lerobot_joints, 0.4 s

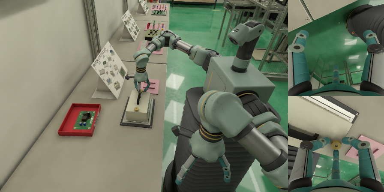R joints 102 56 -106 113 -116 98 -47, 449 -292 106, 0 0 -100, -29 -96 0, 38, tips 0 -27 147, 23 13 146, -23 14 146. L joints 148 77 -112 122 -119 147 -101, 299 396 311, 0 0 -100, 0 -100 0, 142, tips 0 82 147, 71 -41 147, -71 -41 147. Torso joints 360. Base. Camera 492 703 823, -5 -79 -61, -100 5 1
{"right_j1.pos": 101.9, "right_j2.pos": 55.9, "right_j3.pos": -106.3, "right_j4.pos": 112.7, "right_j5.pos": -116.1, "right_j6.pos": 97.8, "right_j7.pos": -47.4, "right_grip.pos": 27, "right_thumb_x.pos": 0.0, "right_thumb_y.pos": -26.9, "right_thumb_z.pos": 146.6, "right_index_x.pos": 22.8, "right_index_y.pos": 13.3, "right_index_z.pos": 146.2, "right_middle_x.pos": -23.4, "right_middle_y.pos": 13.8, "right_middle_z.pos": 146.4, "left_j1.pos": 147.9, "left_j2.pos": 77.1, "left_j3.pos": -112.3, "left_j4.pos": 121.9, "left_j5.pos": -119.4, "left_j6.pos": 146.5, "left_j7.pos": -100.8, "left_grip.pos": 100, "left_thumb_x.pos": 0.0, "left_thumb_y.pos": 82.0, "left_thumb_z.pos": 146.6, "left_index_x.pos": 71.1, "left_index_y.pos": -41.0, "left_index_z.pos": 146.5, "left_middle_x.pos": -71.1, "left_middle_y.pos": -41.1, "left_middle_z.pos": 146.5, "t1.pos": 360.0, "forward.pos": 0.0, "left.pos": 0.0, "turn_left.pos": 0.0}

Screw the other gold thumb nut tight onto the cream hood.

{"right_j1.pos": 106.4, "right_j2.pos": 54.7, "right_j3.pos": -112.4, "right_j4.pos": 112.7, "right_j5.pos": -112.8, "right_j6.pos": 93.6, "right_j7.pos": -102.8, "right_grip.pos": 27, "right_thumb_x.pos": 0.0, "right_thumb_y.pos": -26.1, "right_thumb_z.pos": 146.1, "right_index_x.pos": 22.5, "right_index_y.pos": 12.9, "right_index_z.pos": 145.8, "right_middle_x.pos": -23.5, "right_middle_y.pos": 13.8, "right_middle_z.pos": 146.5, "left_j1.pos": 148.0, "left_j2.pos": 77.0, "left_j3.pos": -112.4, "left_j4.pos": 121.8, "left_j5.pos": -119.4, "left_j6.pos": 146.6, "left_j7.pos": -100.9, "left_grip.pos": 100, "left_thumb_x.pos": 0.0, "left_thumb_y.pos": 82.0, "left_thumb_z.pos": 146.6, "left_index_x.pos": 71.1, "left_index_y.pos": -41.0, "left_index_z.pos": 146.5, "left_middle_x.pos": -71.1, "left_middle_y.pos": -41.1, "left_middle_z.pos": 146.5, "t1.pos": 359.6, "forward.pos": 0.0, "left.pos": 0.0, "turn_left.pos": 0.0}
